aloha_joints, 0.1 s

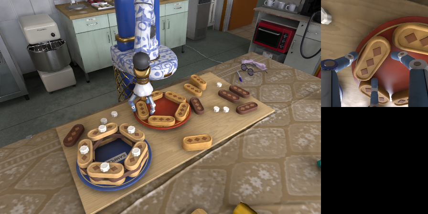R joints 28 33 -8 119 9 29 -112, 388 -231 58, 0 0 -100, 36 93 0, 86, tips 0 -51 147, 44 25 147, -44 25 146. Torso joints 512. Base. Camera 1100 -638 706, -64 45 -62, 58 81 -1
[0.492, 0.574, -0.144, 2.071, 0.159, 0.503, -1.954, 0.60, 0.000, -0.051, 0.147, 0.044, 0.025, 0.147, -0.044, 0.025, 0.146, 0.512, 0.000, 0.000, 0.000]

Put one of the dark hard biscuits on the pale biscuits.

[0.473, 0.509, -0.205, 2.040, 0.173, 0.606, -1.979, 0.61, 0.000, -0.052, 0.147, 0.045, 0.025, 0.147, -0.044, 0.025, 0.146, 0.512, 0.000, 0.000, 0.000]
